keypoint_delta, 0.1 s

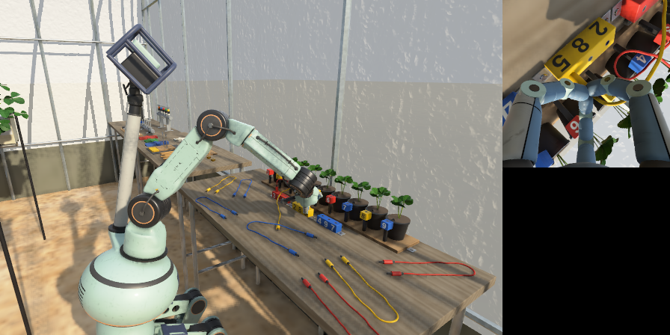R 232 501 1132, 25 63 74, 24 -78 58, 0, tips 0 -5 131, 8 4 135, -8 4 135. Base. Camera 561, 0 30 96, 100 1 0

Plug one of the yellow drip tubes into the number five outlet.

R501497502494516488504483512t500514487i471485469m527485470 B500500500
